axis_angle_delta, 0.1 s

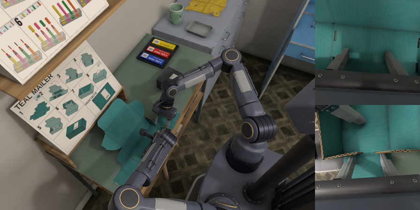R 476 -108 874, 1 42 -91, 100 -3 -1, 56. L 468 27 868, 45 -1 -89, -2 -100 0, 80. Base. Camera 167 392 1928, 30 -47 -83, -87 -49 -4

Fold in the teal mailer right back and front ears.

right position: 0.0 3.2 -0.7; rotation: 0.95 -0.31 0.07 0.4; gripper: 6.9
left position: 0.1 0.1 -1.1; rotation: 0.07 0.66 0.75 1.1; gripper: 8.0
base: 0.0 0.0 0.0
